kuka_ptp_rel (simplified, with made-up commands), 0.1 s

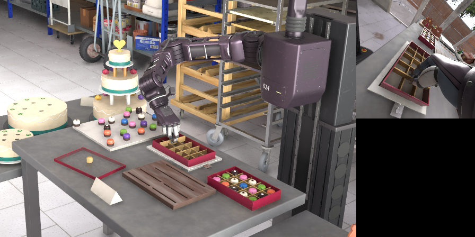R joints 75 56 -88 103 113 -59 -55, 423 -129 34, -9 2 -100, -4 100 3, 0, tips 13 31 105, 20 42 106, 6 44 105, -8 35 51, -18 34 46. Torso joints 643. Base. Camera 1372 1408 828, -49 -79 -37, -85 52 3

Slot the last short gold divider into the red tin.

PTP_REL {A1 -0.24, A2 -0.18, A3 -0.03, A4 -0.35, A5 -0.06, A6 0.11, A7 -0.26}
